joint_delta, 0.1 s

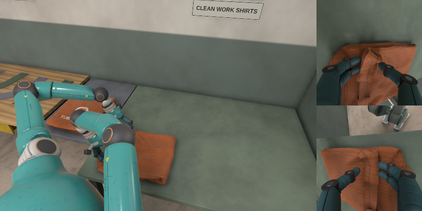R joints 155 -14 -99 60 -61 93 154, 326 213 50, 23 -39 -89, -49 75 -45, 41, tips 0 -30 146, 12 29 147, -12 29 147. L joints 85 107 -61 119 -67 53 -26, 478 305 49, 24 -39 -89, 49 -74 45, 41, tips 0 30 145, 12 -29 146, -12 -29 147. Torso joints 349. Base. Camera 64 -354 787, 56 57 -60, 72 -70 0

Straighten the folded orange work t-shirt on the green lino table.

R501496503491502504496501t500500500i500500500m500500500 L501505501500505506494499t500500500i500500500m500500500 B500500500
